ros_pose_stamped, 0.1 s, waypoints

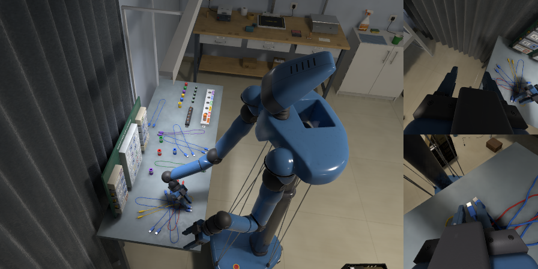R 424 -71 37, -52 47 -71, 66 75 0, 29. L 473 310 348, 71 0 -71, 0 -100 0, 60. Base. Camera 547 936 1686, -13 -69 -71, -99 13 5
right_pose: {position: {x: 0.4236, y: -0.0713, z: 0.0367}, orientation: {x: -0.328, y: -0.864, z: -0.138, w: 0.356}}
right_gripper: {position: 0.0290}
left_pose: {position: {x: 0.4732, y: 0.3099, z: 0.3484}, orientation: {x: 0.924, y: 0.000, z: 0.382, w: 0.002}}
left_gripper: {position: 0.0600}
base: {forward: 0.0000, left: 0.0000, turn_left: 0.000}

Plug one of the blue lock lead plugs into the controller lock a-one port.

right_pose: {position: {x: 0.4233, y: -0.0711, z: 0.0198}, orientation: {x: -0.329, y: -0.864, z: -0.139, w: 0.355}}
left_pose: {position: {x: 0.4736, y: 0.3097, z: 0.3483}, orientation: {x: 0.924, y: 0.000, z: 0.382, w: 0.001}}
